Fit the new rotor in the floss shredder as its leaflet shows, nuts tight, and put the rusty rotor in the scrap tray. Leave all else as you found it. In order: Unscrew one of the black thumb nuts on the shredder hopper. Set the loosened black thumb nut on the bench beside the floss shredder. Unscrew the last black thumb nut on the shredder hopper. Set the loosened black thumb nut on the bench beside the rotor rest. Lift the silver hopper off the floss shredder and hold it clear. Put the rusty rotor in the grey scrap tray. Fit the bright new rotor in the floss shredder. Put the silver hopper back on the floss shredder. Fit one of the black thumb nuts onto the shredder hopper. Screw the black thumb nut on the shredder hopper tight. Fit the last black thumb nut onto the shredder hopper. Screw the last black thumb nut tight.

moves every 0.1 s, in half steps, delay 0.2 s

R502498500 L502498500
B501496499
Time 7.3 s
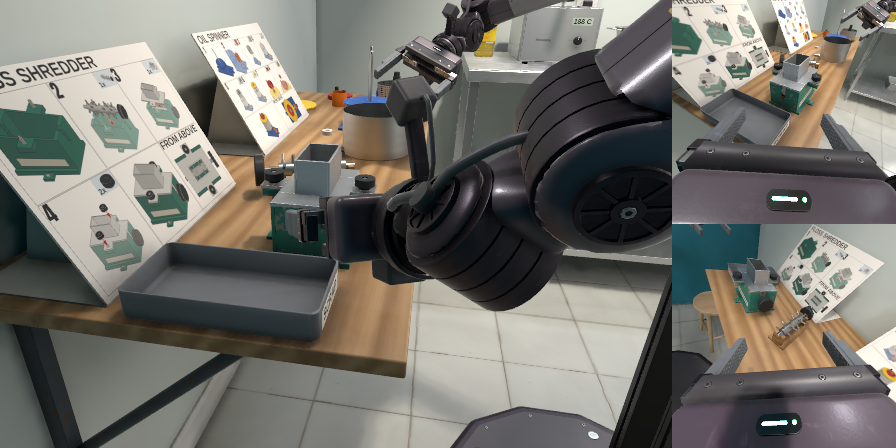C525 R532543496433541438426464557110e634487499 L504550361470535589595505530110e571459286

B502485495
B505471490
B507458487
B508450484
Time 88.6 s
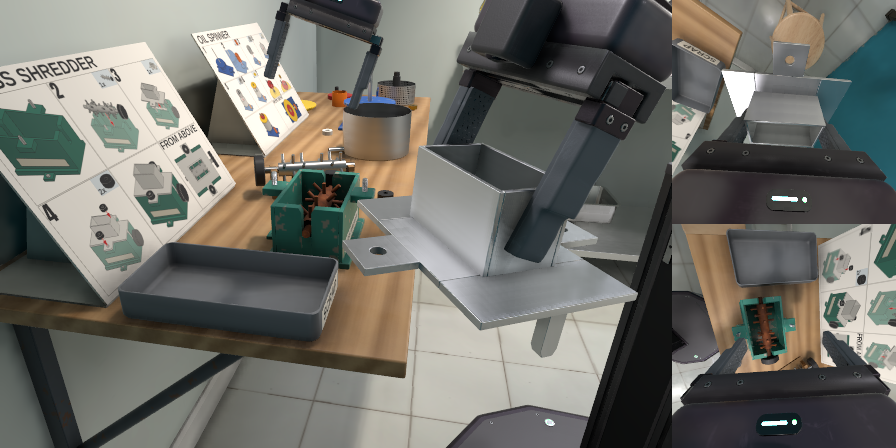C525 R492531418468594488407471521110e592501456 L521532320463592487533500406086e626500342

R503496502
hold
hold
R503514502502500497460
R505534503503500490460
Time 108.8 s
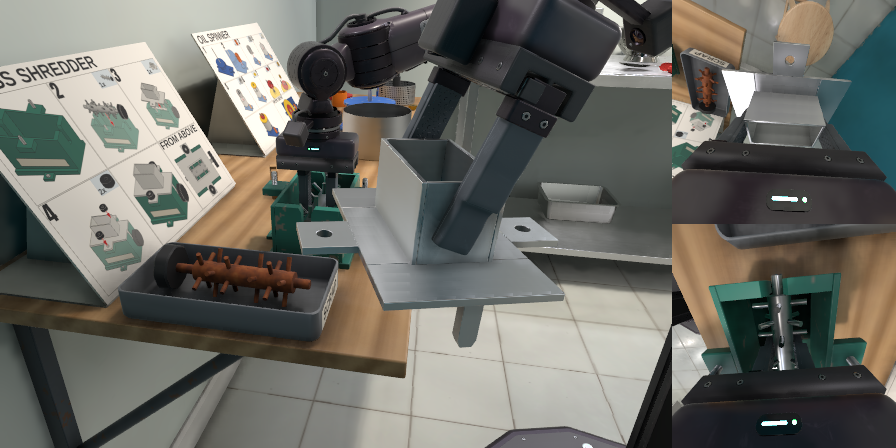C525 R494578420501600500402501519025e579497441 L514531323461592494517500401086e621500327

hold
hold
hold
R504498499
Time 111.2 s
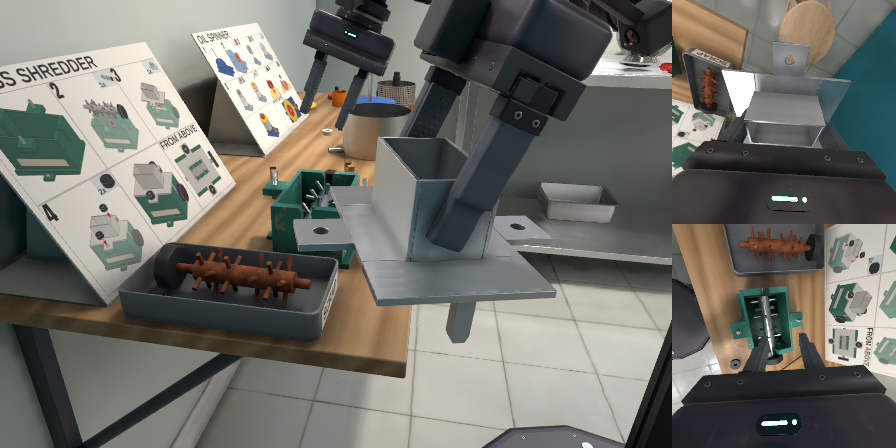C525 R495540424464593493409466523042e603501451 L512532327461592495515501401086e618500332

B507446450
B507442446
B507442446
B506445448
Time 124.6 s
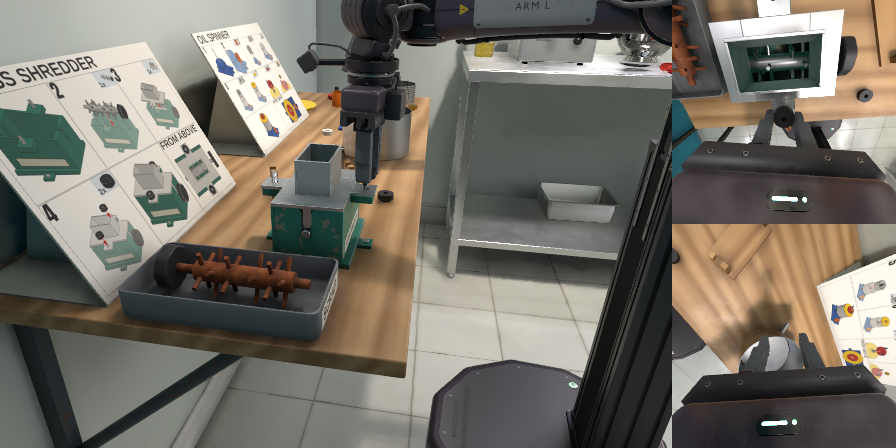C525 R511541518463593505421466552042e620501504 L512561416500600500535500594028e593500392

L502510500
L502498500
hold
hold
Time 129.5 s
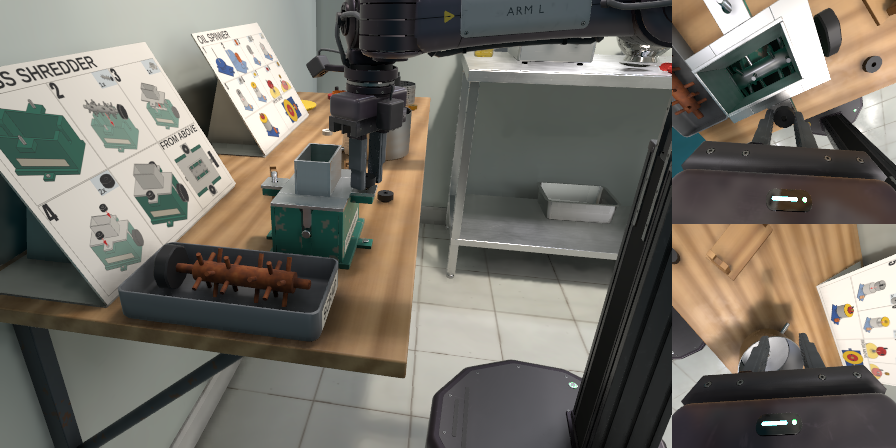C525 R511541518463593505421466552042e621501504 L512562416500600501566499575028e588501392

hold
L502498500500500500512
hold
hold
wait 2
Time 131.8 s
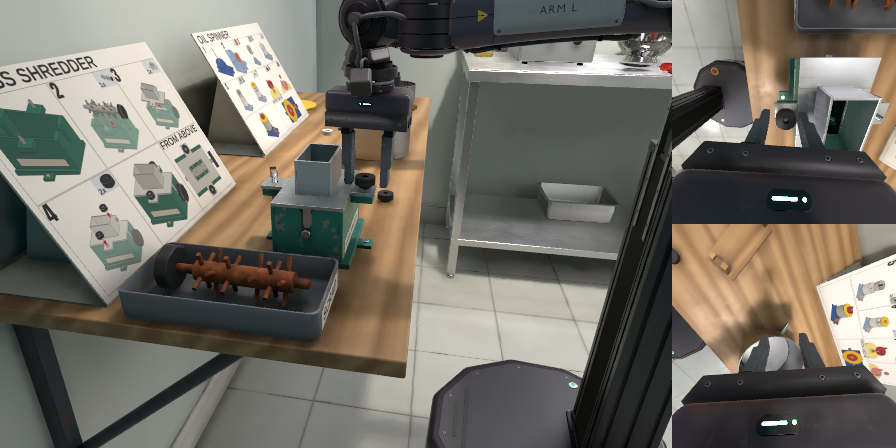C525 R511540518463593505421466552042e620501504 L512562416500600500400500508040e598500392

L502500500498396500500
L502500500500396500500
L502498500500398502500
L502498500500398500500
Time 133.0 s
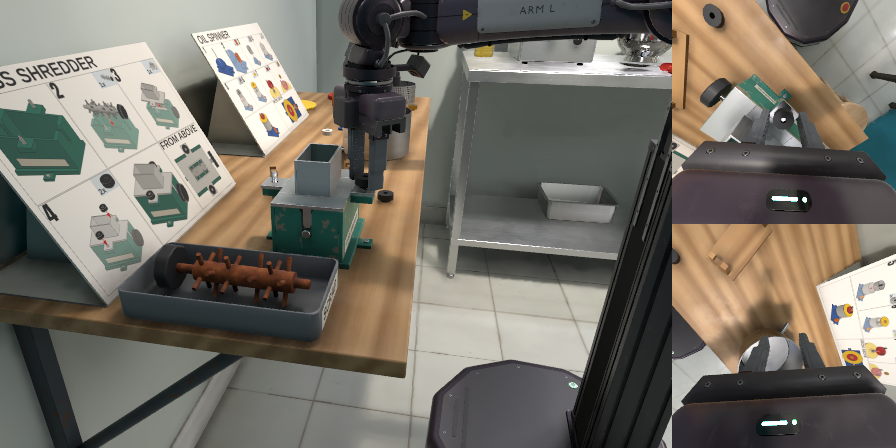C525 R511540518463593505421466552042e620501504 L512562416500600501565500424040e593500394

L502498500500398500500
L500498500500398500500e484500506
L500498500500396498500e494500498
L502500498500396498500e498498496
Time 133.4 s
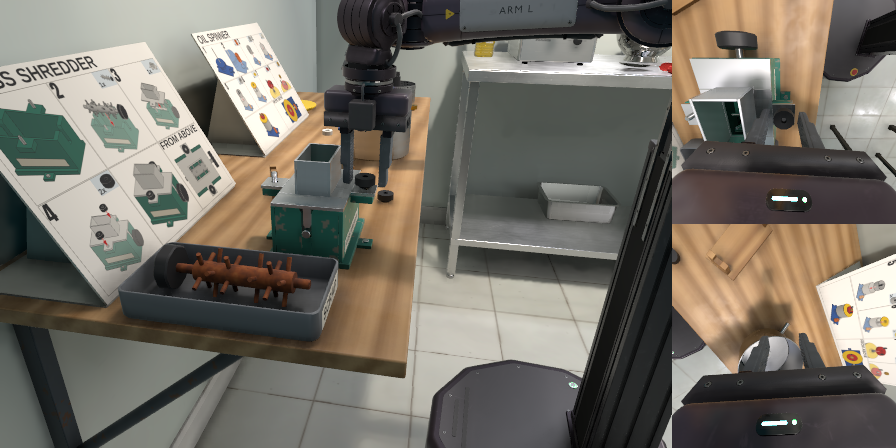C525 R511540518463593505421466552042e620501504 L511562416500600501600500492040e589501397

L502500498500398500500e498500502
L502498498500398502500e498500502
L500498500500396500500e496500502
L502498500500396500500e496498502
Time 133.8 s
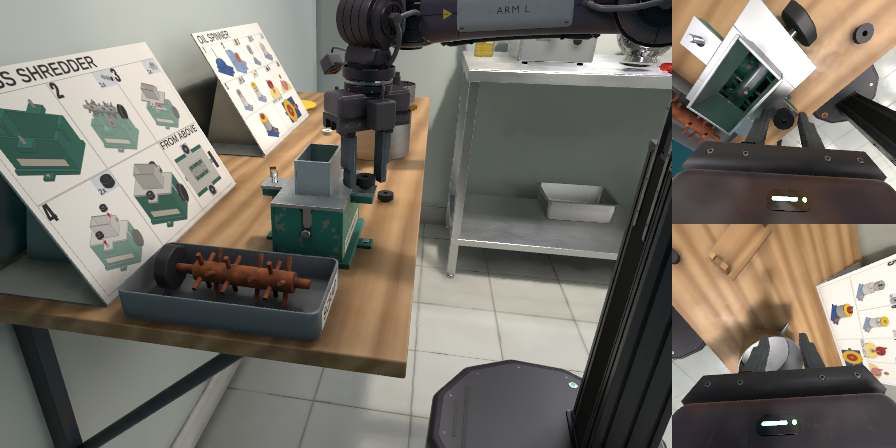C525 R511540518463593505421466552042e620501504 L511562416500600501576500564040e590501397

L502498500500396500500e498498500
L502500500500408500500e496500500
L502500500500426500500
L502498500500454500500
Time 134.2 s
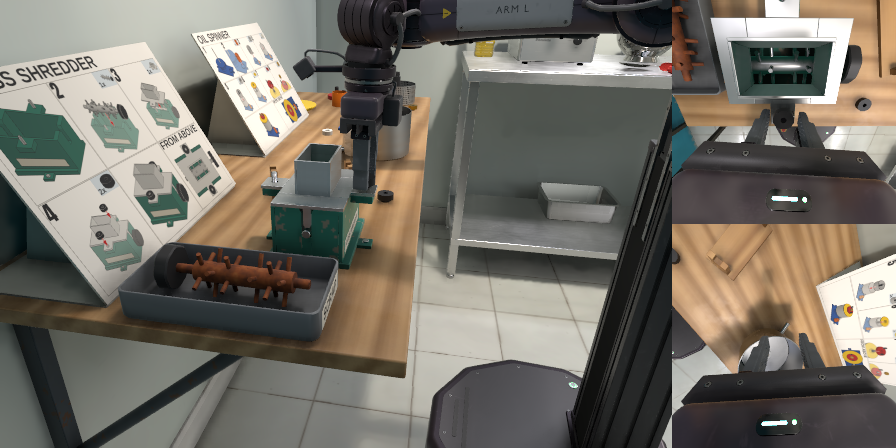C525 R511540518463593505421466552042e620501504 L511562416500600500509500600040e589501397

hold
hold
L502498500500500500500
hold
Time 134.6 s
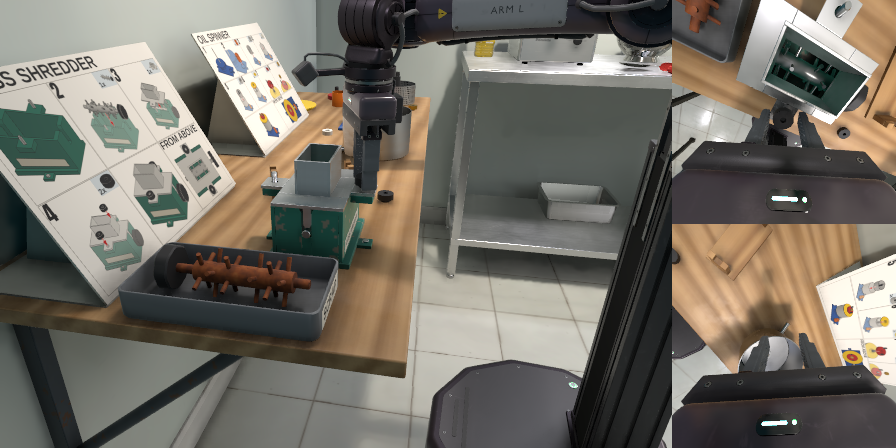C525 R511540518463593505421466552042e620501504 L511562416500600500481500598040e588501398

L500500500500500500477
hold
L502498500
hold
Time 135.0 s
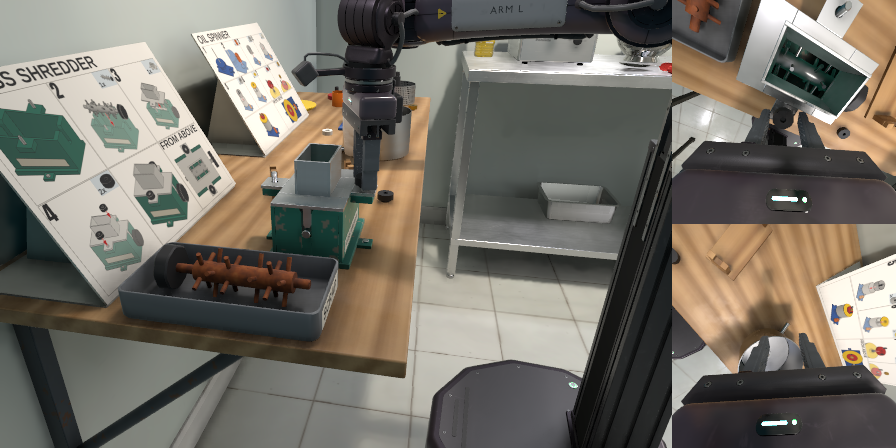C525 R511540518463593505421466552042e620501504 L511562416500600500481500598040e588501398

hold
hold
L502498502500502500500
L502500502500524500500
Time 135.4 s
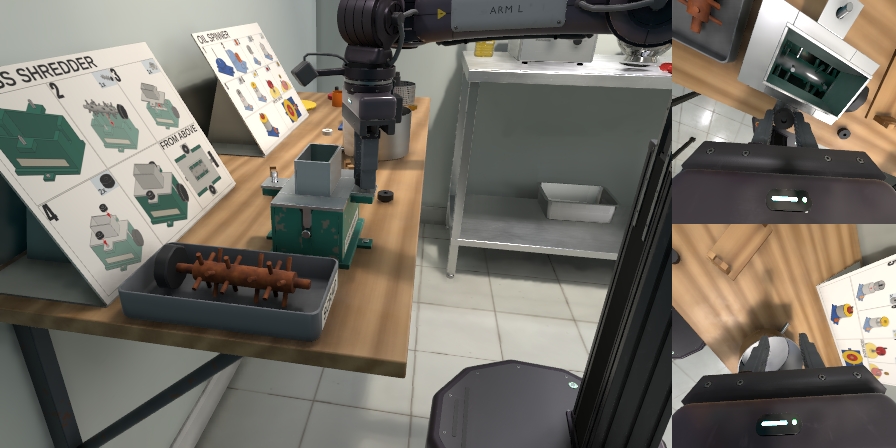C525 R511540517463593505421466552042e620501504 L511562416500600500481500598029e588501397

L502500502500552500500
L502500502500576500500e524498489
L502500502500594500500
L502500500500602500500
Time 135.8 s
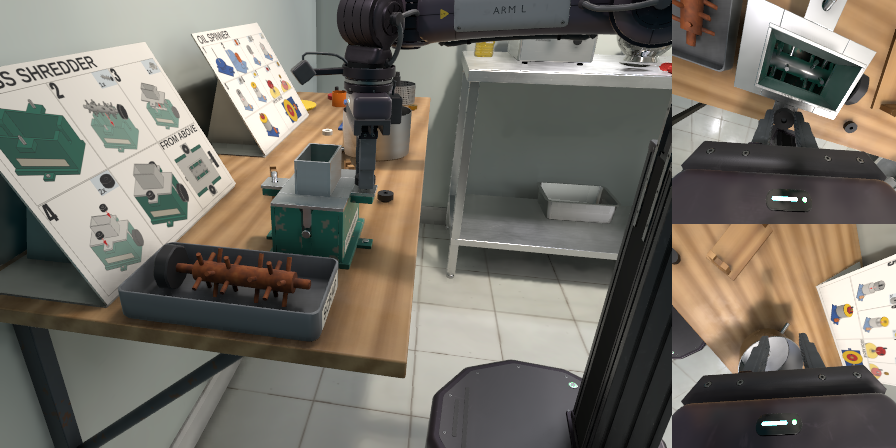C525 R511540517463593505421466552042e620501504 L511562416500600500507500600029e590500395

L502500500500606500500
L502500500500604500500
L502500500500604500500
L502500500500602500500
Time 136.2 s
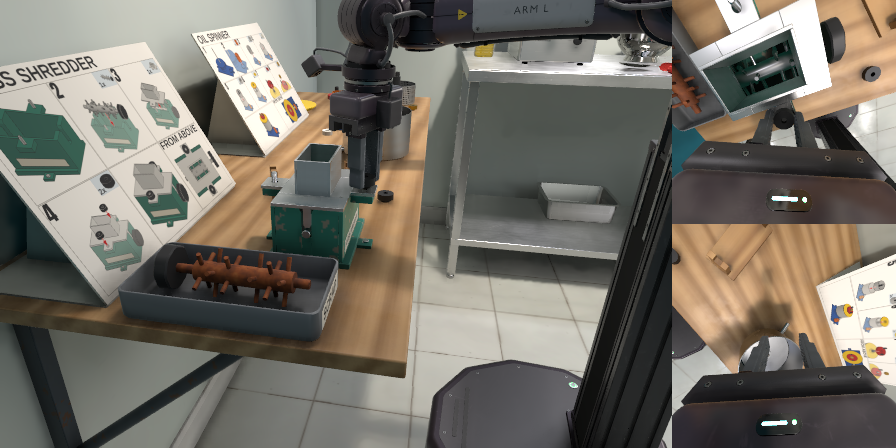C525 R511540518463593505421466552042e620500504 L511562416500600500575500566029e595500393

L502500500500602500500
L502500500500604500500
L500500498500604500500
L500500498500602500500
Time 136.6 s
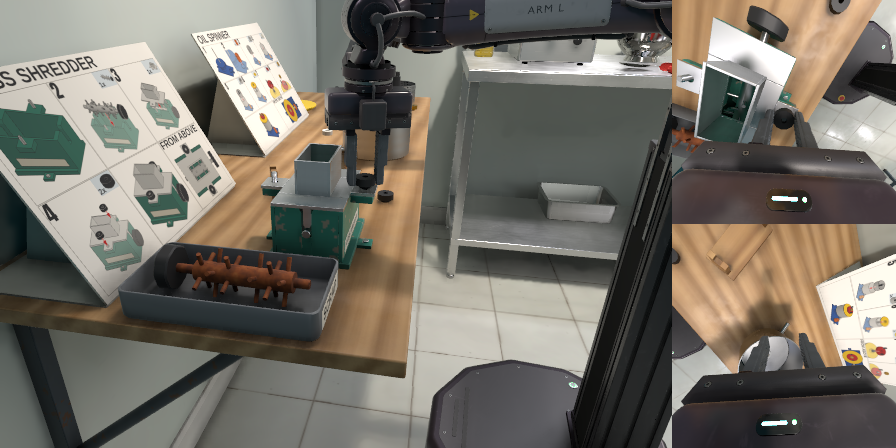C525 R511540518463593505421466552042e620500504 L511562416500600500600500504029e597500392

L500500498500602500500
L500500498500602500500
L500500498500604500500
L500500498500604500500
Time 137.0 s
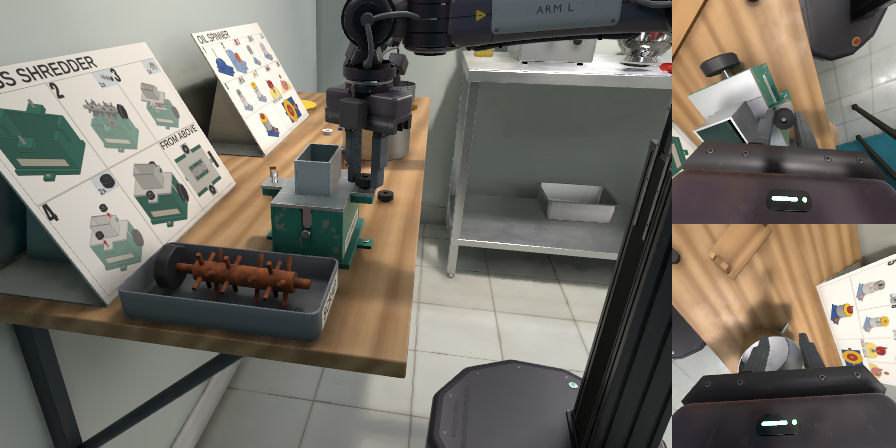C525 R511540518463593505421466552042e620500504 L512562416500600500566500425029e598499392

L498502498500602500500
L498502498500602500500
L498502498500602500500
L498502500500602500500
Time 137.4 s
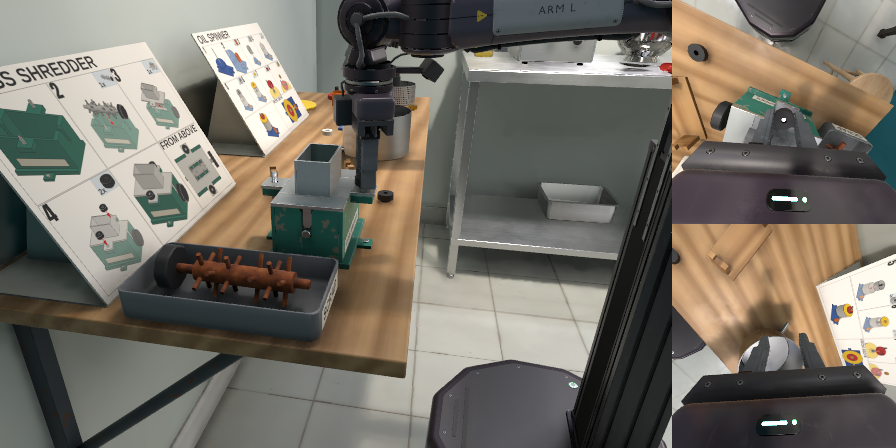C525 R511540518463593505421466552042e620500504 L512562416501600500494500400029e597500393

L498502500500604500500
L498502500500604500500
L498502500500604500500
L500502500500602500500
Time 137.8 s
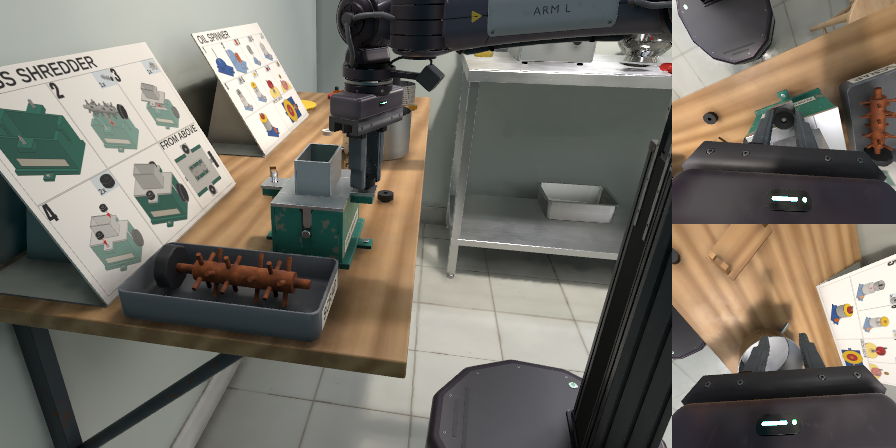C525 R511540518463593505421466552042e620500504 L512562416501600500432500427029e595500393

L500502500500602500500e466502493
L500502500500604500500
L500502500500604500500e472502489
L500502500500602500500e486502490
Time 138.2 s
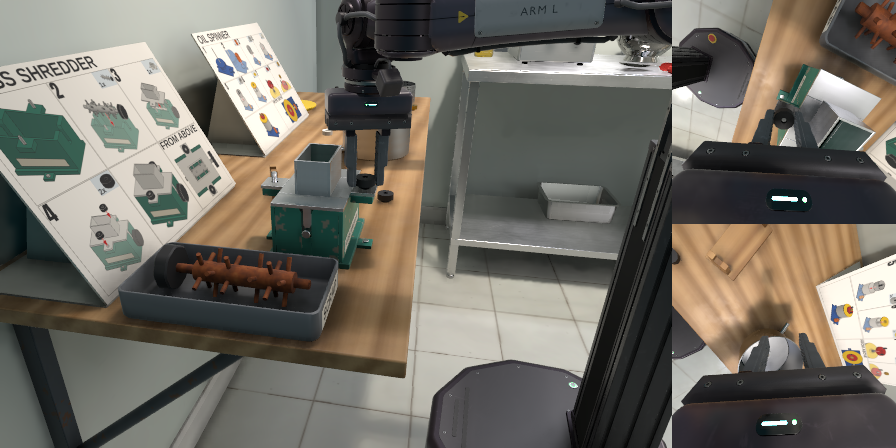C525 R511540518463593505421466552042e620500504 L511562416500600500400500507029e589500392

L500502500500602500500e494502492
L500502500500604500500e496500492
L500502500500604500500e496500492
L502504498500602500500e498500492
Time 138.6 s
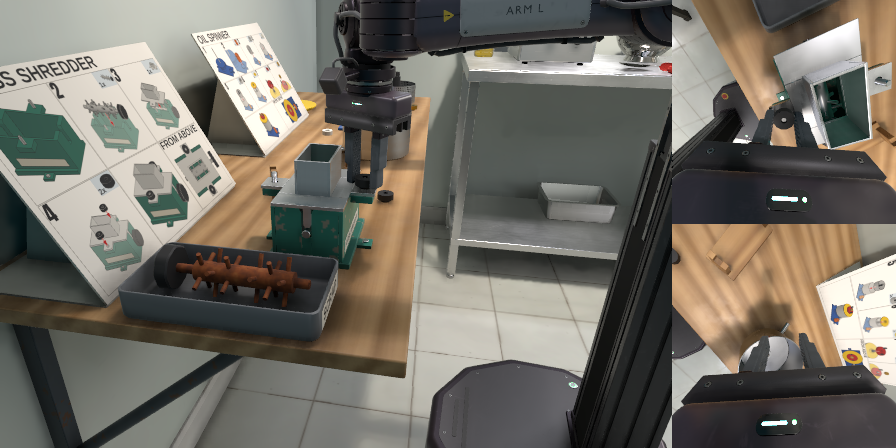C525 R511540518463593505421466552042e620500504 L511562416500600500427500569029e587500392

L502504498500602500500e500502494
L502504498500604500500e498502494
L502504498500602500500e496500494
L502504498500590500500e498500494
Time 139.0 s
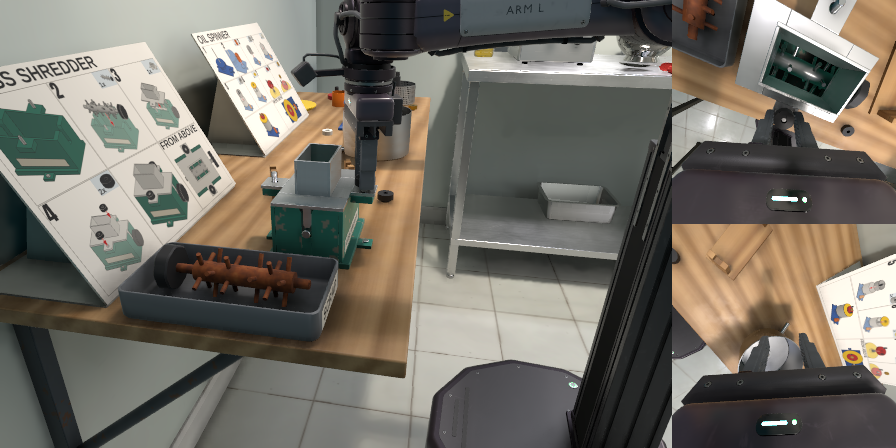C525 R511540518463593505421466552042e620501504 L511562416500600500507500600029e587500391

L502504498500574500500
L502504496500544500500
L502504496500516500500
hold
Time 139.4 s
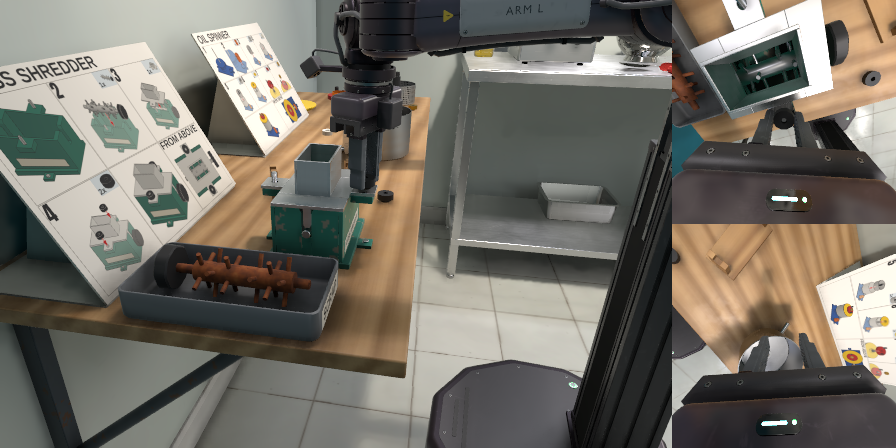C525 R511540518463593505421466552042e620501504 L511562416500600500565500576029e586501391

hold
R502496498 L502500498500500500500
hold
hold
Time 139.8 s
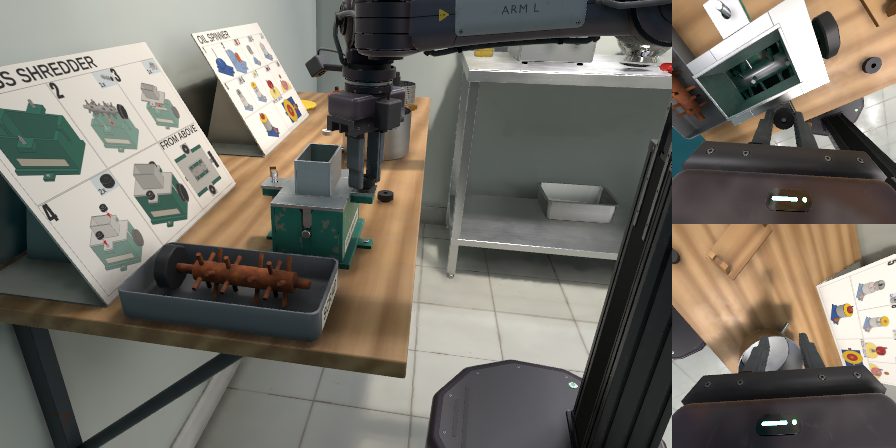C525 R511540518463593505421466552042e620501504 L511562416499600500567500574029e586500391

hold
R502496500 L502498500500500500500
hold
hold
hold
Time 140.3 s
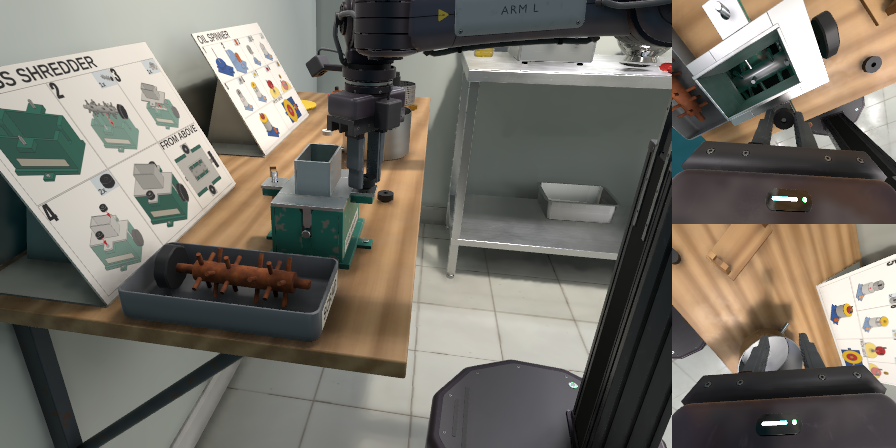C525 R511540518463593505421466552042e620501504 L511562416499600500568500573029e586501391

L502498500500500500512
hold
hold
hold
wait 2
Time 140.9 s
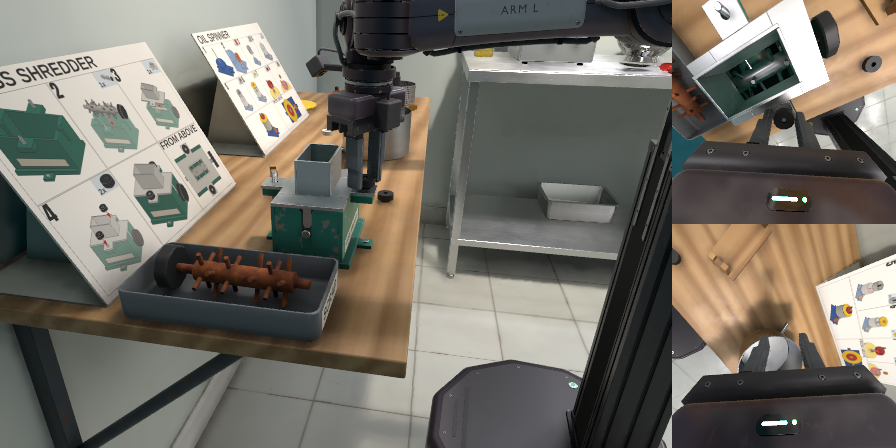C525 R511539518463593505421466552042e620501504 L511562416499600500568500573041e586500391

R502498500 L502500500500496500500
L502500498500470500500
L502504496500442500500
L502504498500418500500
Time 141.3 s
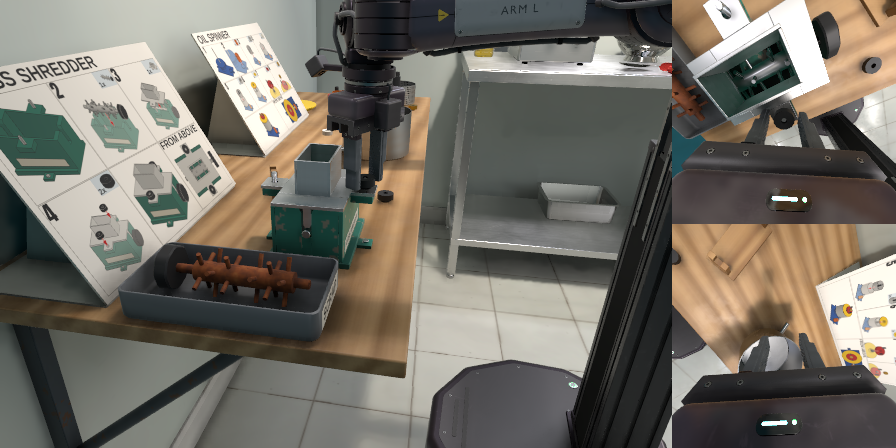C525 R511539518463593505421466552042e620501504 L511563416500600500561500579041e587501391

L502500500500402500500
L502498500500396502500
L502498500500396502500
L502498500500396500500
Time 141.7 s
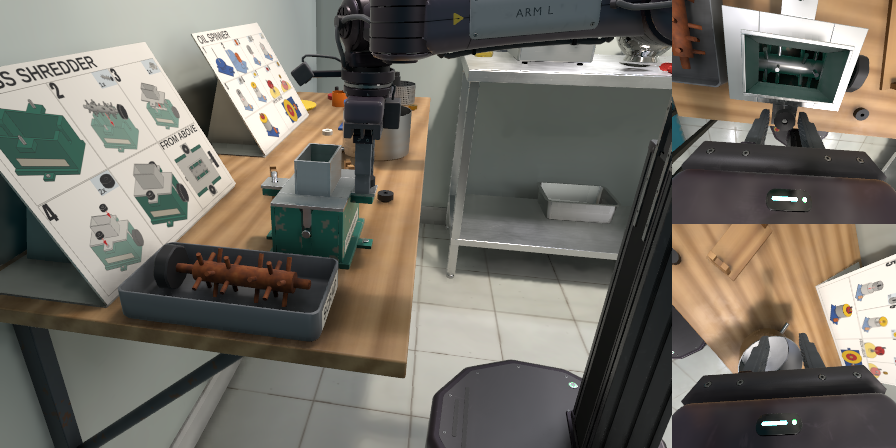C525 R511539518463593505421466552042e620501504 L511563416500600500495500600041e592500391

L502498500500396500500
L502500500500394500500
L502500500500394500500
L502498500498396500500
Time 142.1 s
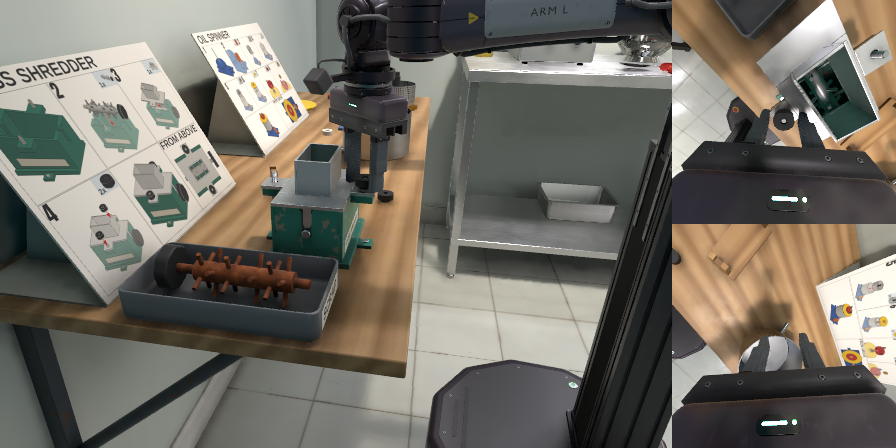C525 R511539518463593505421466552042e620501504 L511563416500600500425500566041e596500392

L502498500498396500500
L502500498500394502500
L502500498500394502500
L502498500500396500500
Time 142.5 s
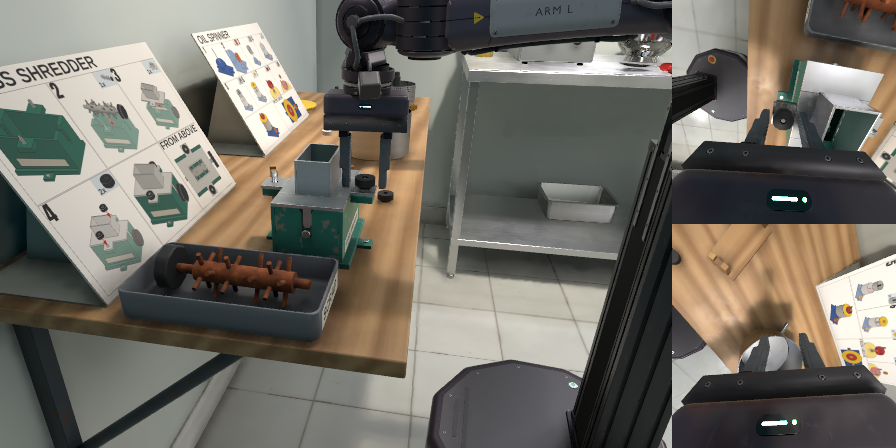C525 R511539518463593505421466552042e620501504 L511563416500600499400500502041e597500391

L502498500500394500500
L502500502500394500500
L500500500500396500500
L500498500500394500500
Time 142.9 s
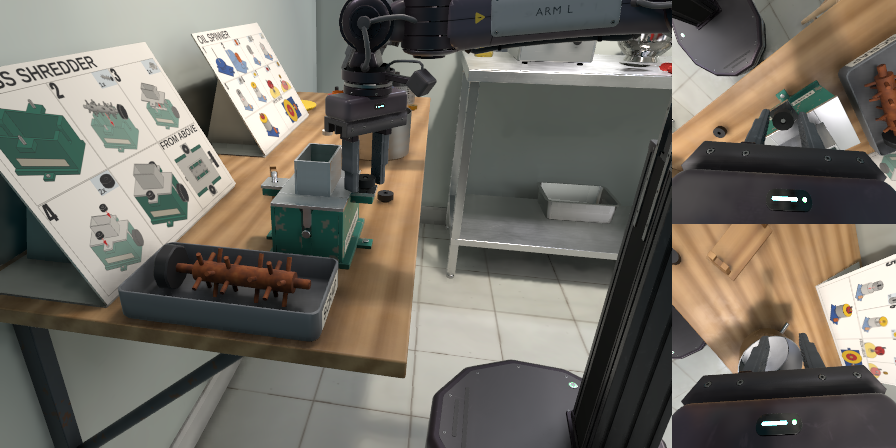C525 R511539518463593505421466552042e620501504 L511563416501600500437500422041e598500392

L502498500500394500500
L504500500500394500500e480504509
L502500500500396500500
L502498500500396500500
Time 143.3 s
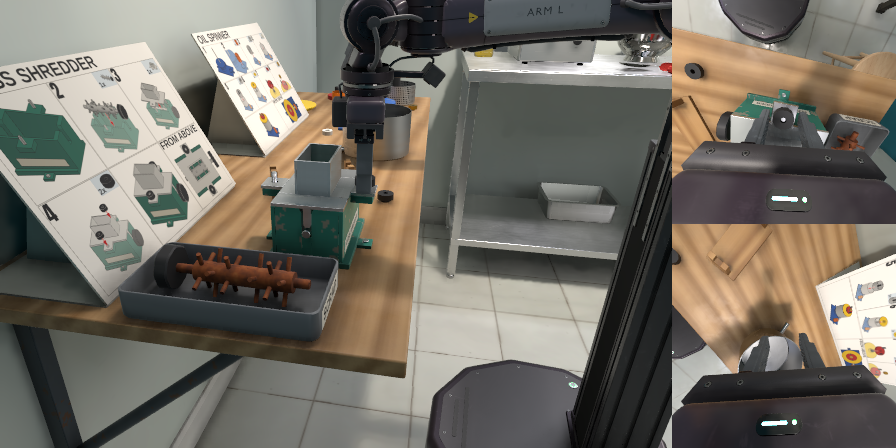C525 R511539518463593505421466552042e620501504 L511563416501600500503500400041e597500393

L502500498500394500500
L502500500500394500500
L502498500500394498500
L502498500500396498500
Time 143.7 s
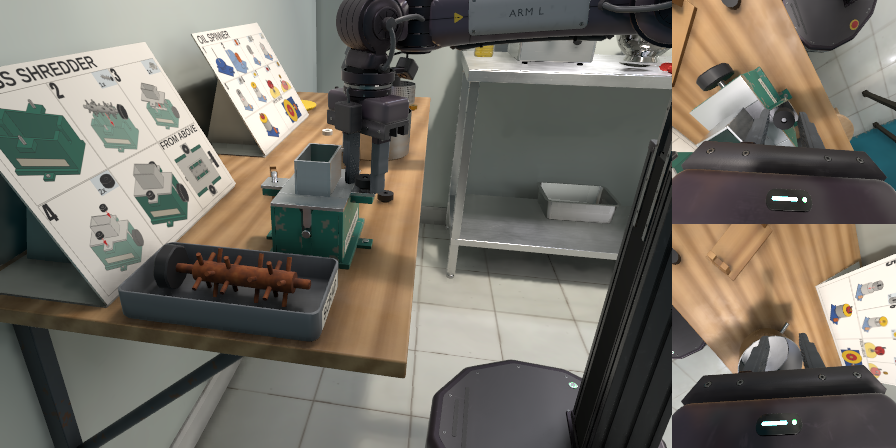C525 R511539518463593505421466552042e620501504 L511563416500600501580500440041e592501397

L502500500500396500500e488498514
L502500498498394500500e498498506
L502500498498394500500e500498500
L502498498500394500500e498500504
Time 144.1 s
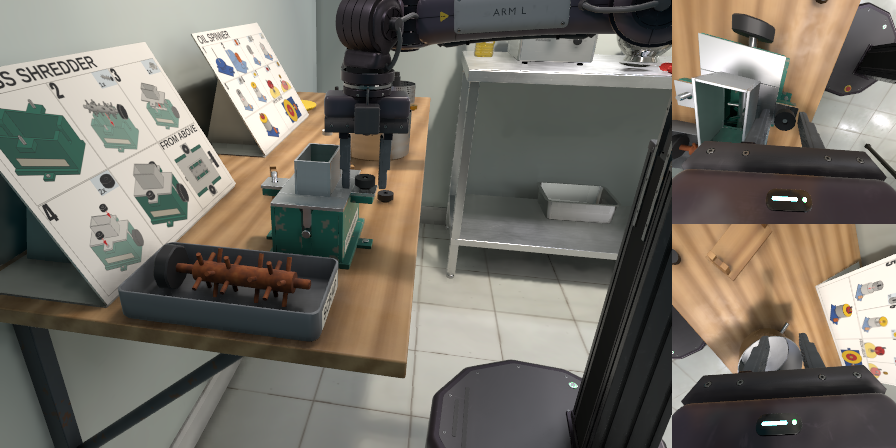C525 R511539518463593505421466552042e620501504 L511563416500600501599500516041e590500399

L502498500500394500500e498502504
L500498500500394500500e498500502
L500500500500396500500e500500500
L502500500500408500500e500502500
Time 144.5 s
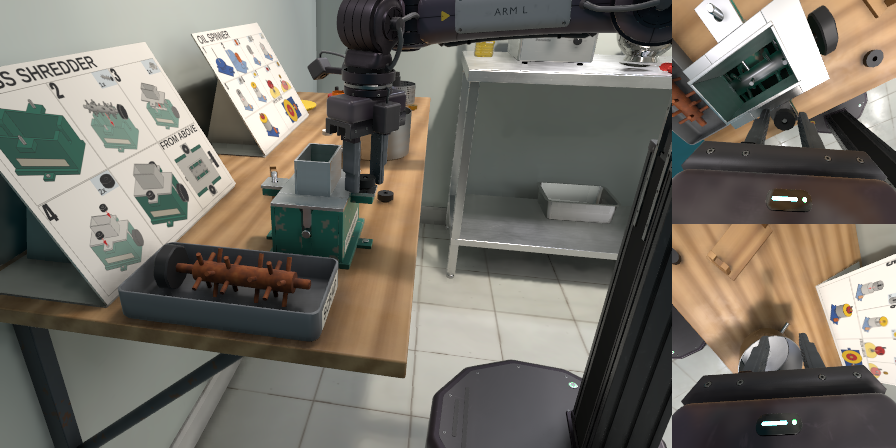C525 R511539518463593505421466552042e620500504 L511563416500600500565500576041e590500399

L504498500500426500500e498502500
L502498498500456500500
hold
L502498500500498502500
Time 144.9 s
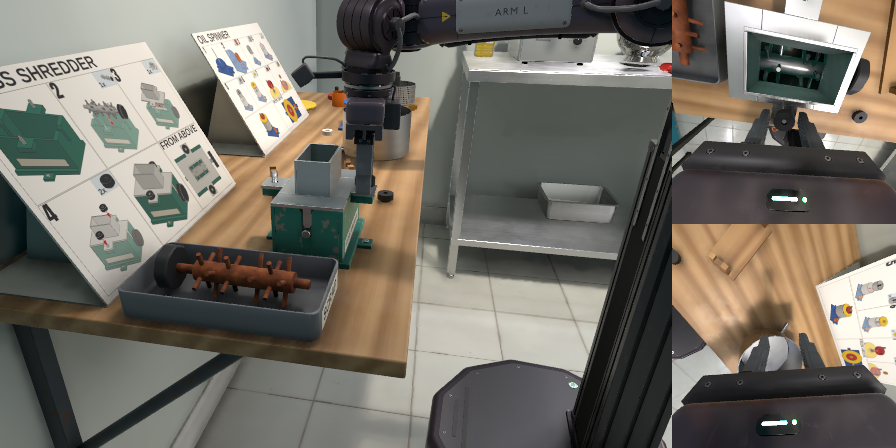C525 R511539518463593505421466552042e620501504 L511563416500600500508500600041e590500399

hold
L502500500500500500500
hold
hold
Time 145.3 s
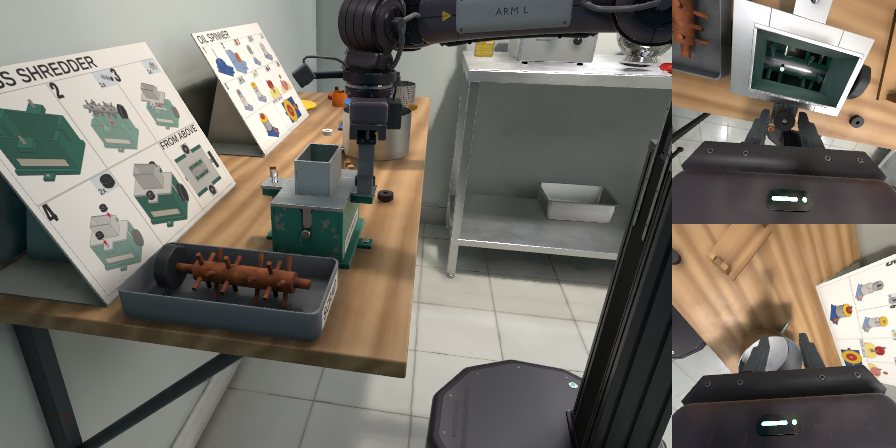C525 R511539518463593505421466552042e620501504 L511564416499600500505500600041e590500400

L502498500500500500477
hold
hold
hold
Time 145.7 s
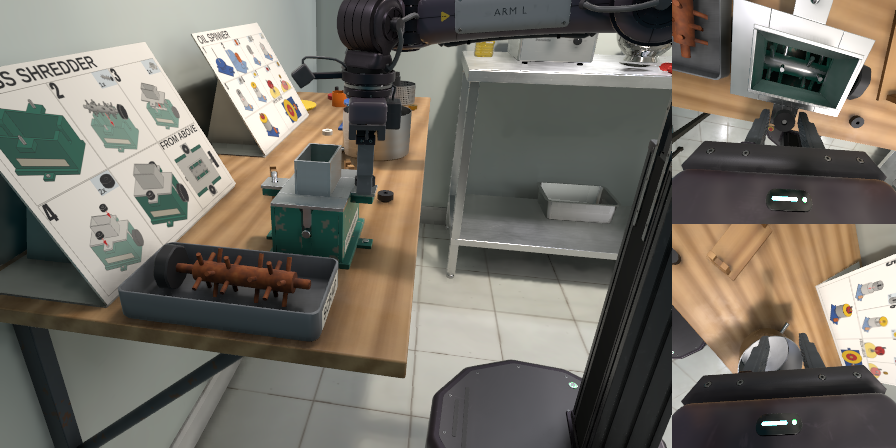C525 R511539518463593505421466552042e620501504 L511563416500600500505500600041e590500400

hold
hold
L502500498500504500500
L502500498500526500500
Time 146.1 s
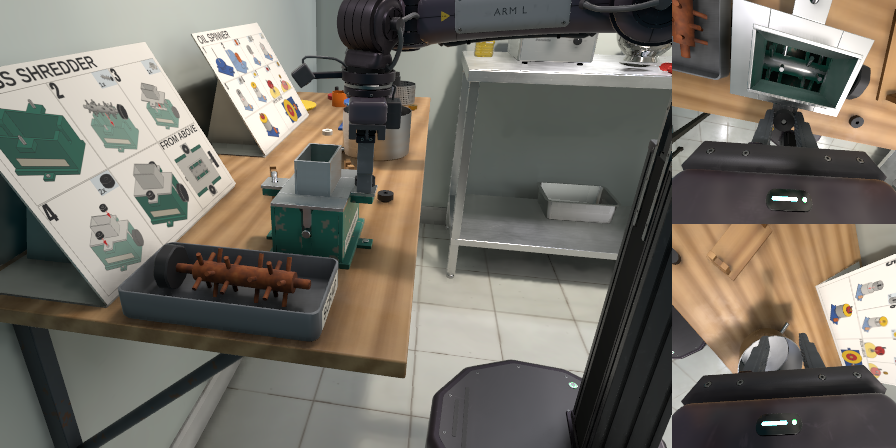C525 R511539518463593505421466552042e620501504 L511563416500600500505500600029e590500400

L502498498500552500500
L502498498500576500500
L502498498500594500500
L502498498500602500500
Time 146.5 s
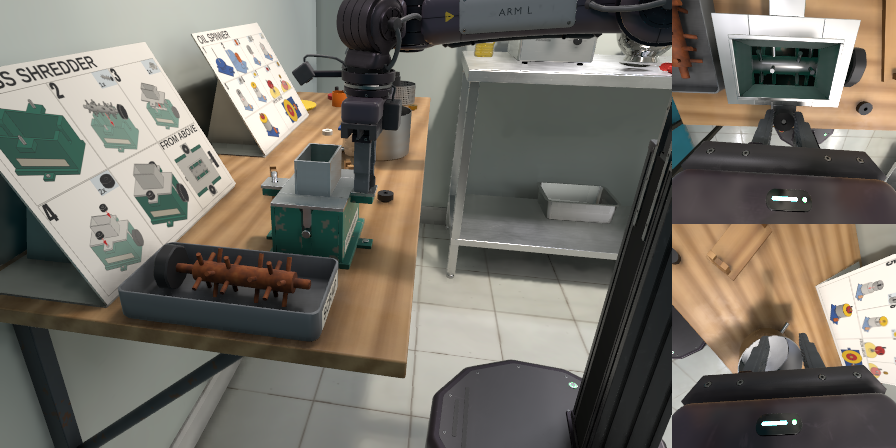C525 R511539518463593505421466552042e620501504 L511563416500600500539500592029e592500397

L502498498500604500500
L502498498500604500500
L502498496500604500500
L502498496500604500500
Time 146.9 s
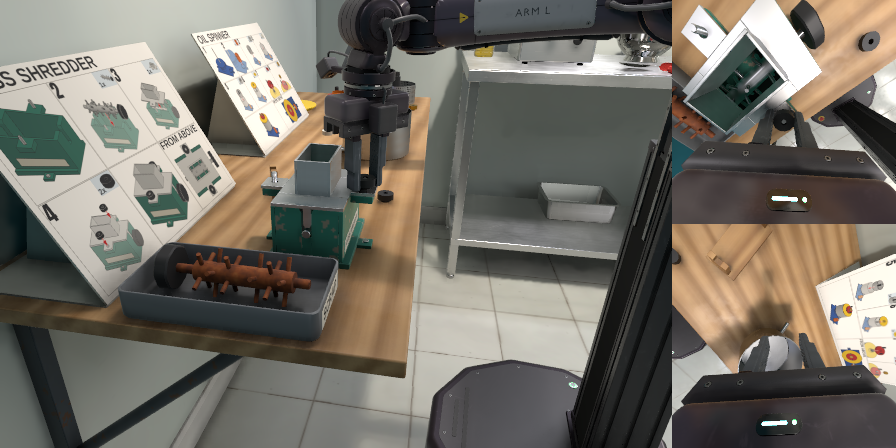C525 R511539518463593505421466552042e620501504 L511564416500600500592500539029e595500394

L500496496500604500500
L500496496500604500500
L500496496500604500500
L500496496500602500500
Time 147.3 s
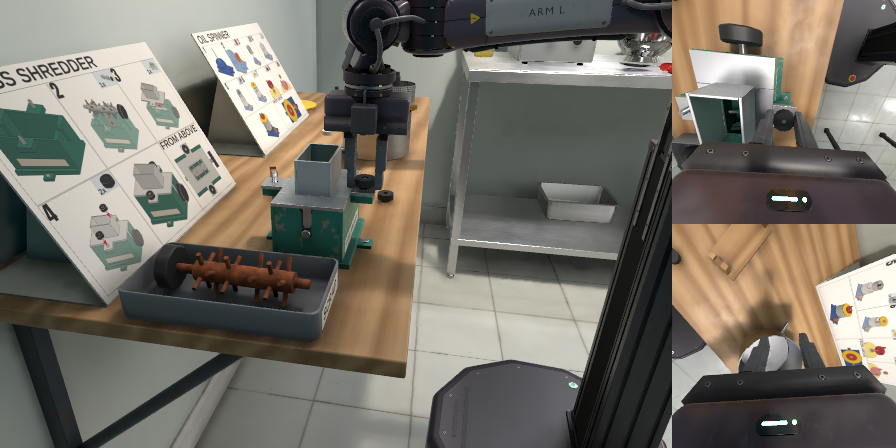C525 R511539518463593505421466552042e620501504 L511564416500600501593500463029e598500393

L500496498500602500500
L498496498500604500500
L498496498500604500500
L498494498500604502500
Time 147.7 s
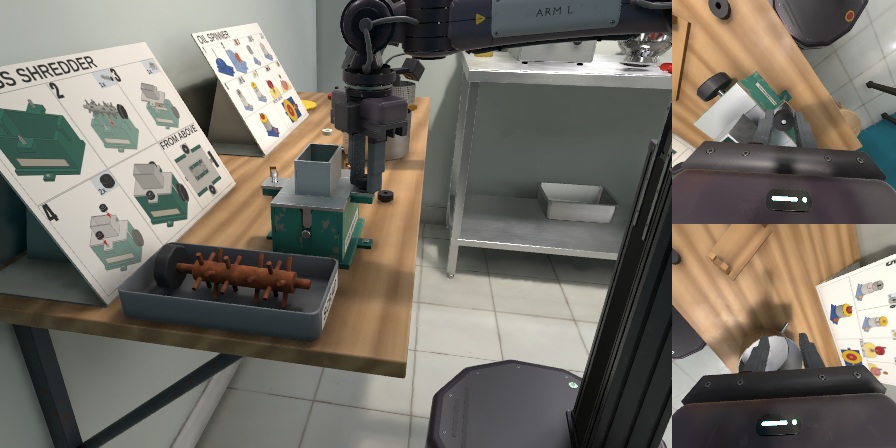C525 R511539518463593505421466552042e620501504 L512564416501600501540500408029e598500393

L498494498500604502500
L498494498500602502500
L498494500500602502500
L498494500500604502500
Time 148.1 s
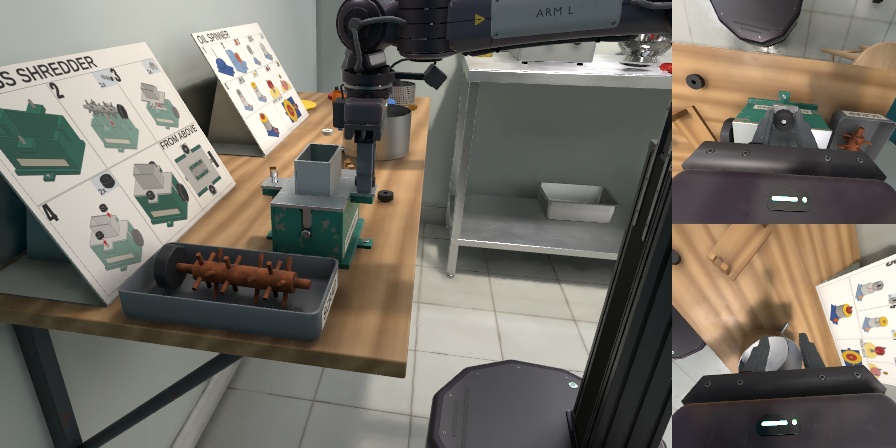C525 R511539518463593505421466552042e620501504 L512564416501600500465500406029e597500392

L498494500500604502500e474504501
L498494500500602502500
L498492502500602500500
L498492502500604500500
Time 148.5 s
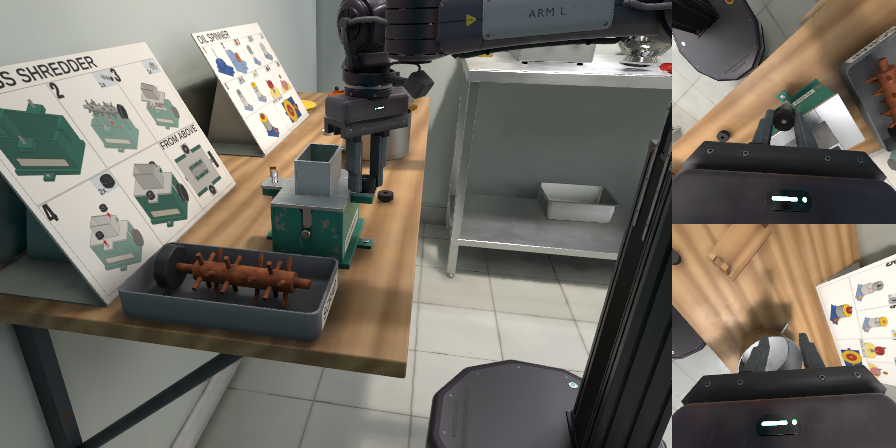C525 R511539518463593505421466552042e620501504 L511564416501600499409500458029e593500391

L500492502502602502500
L500492502502590500500
L500492502500574500500
L500492502500564502500e488498500
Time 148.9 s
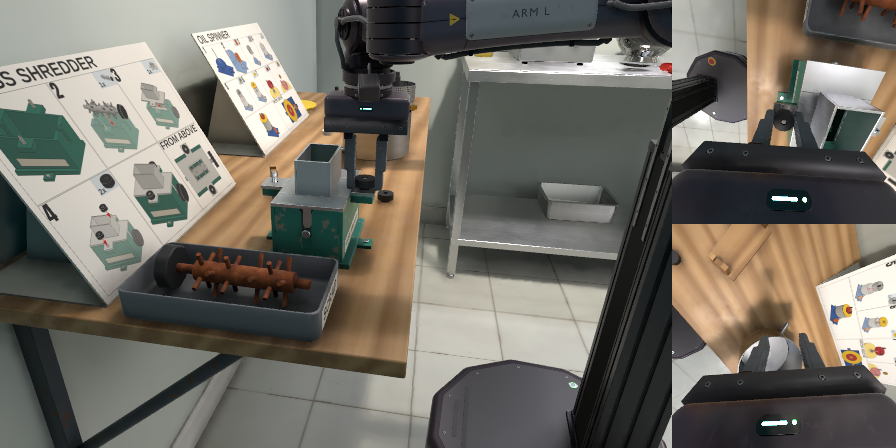C525 R510539517463593505421466552042e620501504 L511564416500600500405500530029e588501391

L500492502500560502500e498498502
L502492502500558500500e498500506
L502492502500558500500e496500508
L502494500500558500500e496502506
